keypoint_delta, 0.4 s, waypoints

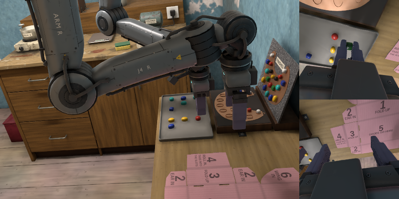R 157 409 630, 0 100 0, -7 0 -100, 94. L 103 541 874, 0 100 0, -1 0 -100, 15. Base. Camera 609, -6 48 88, 99 13 0

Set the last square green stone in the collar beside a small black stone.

R500500500 L580498523500501517501500488
